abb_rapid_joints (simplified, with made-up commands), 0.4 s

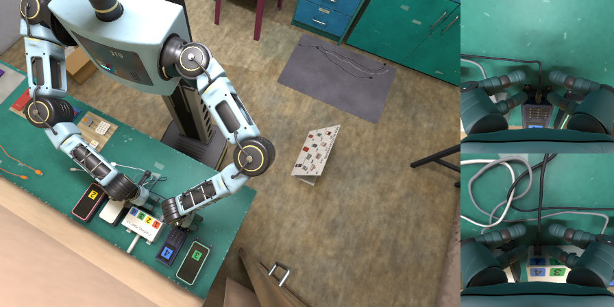R joints 63 -10 -97 57 68 -74 -13, 425 109 827, 1 0 -100, 9 100 0, 28, tips 19 -22 109, 19 22 109, -19 22 109, -19 -22 109. L joints 72 60 -107 100 72 -59 -45, 433 290 827, 4 0 -100, 3 100 0, 28, tips 19 22 109, 19 -22 109, -19 -23 109, -19 23 109. Torso joints 775. Base. Camera 424 477 1774, -30 -13 -95, -38 93 -1
T_ROB_R: MoveAbsJ [63.0,-10.1,-96.9,57.0,67.5,-74.1,-12.7], v10, fine, tool0;
T_ROB_R: g_MoveTo 27.6;
T_ROB_R: Set_thumb [18.6,-21.7,109.2];
T_ROB_R: Set_index [18.6,22.1,109.4];
T_ROB_R: Set_middle [-18.6,21.6,108.7];
T_ROB_R: Set_ring [-18.6,-22.1,109.1];
T_ROB_L: MoveAbsJ [72.3,59.6,-106.9,100.2,71.7,-58.7,-44.7], v10, fine, tool0;
T_ROB_L: g_MoveTo 28.3;
T_ROB_L: Set_thumb [18.6,22.2,109.0];
T_ROB_L: Set_index [18.6,-22.3,108.8];
T_ROB_L: Set_middle [-18.6,-22.6,109.0];
T_ROB_L: Set_ring [-18.6,22.6,109.0];
Set_torso [774.8];
Set_base [0.0,0.0,0.0];

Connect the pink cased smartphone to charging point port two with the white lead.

T_ROB_R: MoveAbsJ [64.8,14.3,-101.3,93.2,47.9,-66.6,21.0], v400, fine, tool0;
T_ROB_R: g_MoveTo 27.9;
T_ROB_R: Set_thumb [18.6,-22.2,109.2];
T_ROB_R: Set_index [18.6,23.2,109.2];
T_ROB_R: Set_middle [-18.6,21.7,108.5];
T_ROB_R: Set_ring [-18.6,-21.7,109.0];
T_ROB_L: MoveAbsJ [69.1,60.4,-108.9,117.5,45.2,-52.5,-35.5], v200, fine, tool0;
T_ROB_L: Set_thumb [18.6,22.8,108.9];
T_ROB_L: Set_index [18.6,-22.2,108.7];
T_ROB_L: Set_middle [-18.6,-22.3,108.8];
T_ROB_L: Set_ring [-18.6,22.4,108.8];
